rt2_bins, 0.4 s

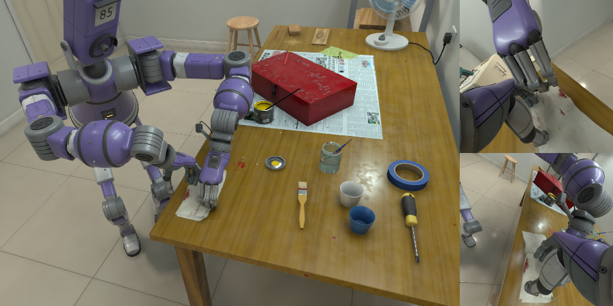R 570 97 73, 4 -12 -99, -40 91 -12, 52, tips 15 13 124, 21 80 125, 4 80 125, -13 81 121. L 594 176 15, -2 -5 -100, -71 70 -2, 61, tips 15 -9 123, 21 -85 125, 4 -85 125, -13 -81 121. Camera 1293 -64 767, -71 32 -63, 45 89 -6

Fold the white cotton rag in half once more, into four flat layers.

0 142 111 122 110 120 77 117 128 128 128 128 128 128 128 128 128 128 128 128 128 128 128 128 128 128 245 130 92 122 128 145 125 128 137 127 128 131 128
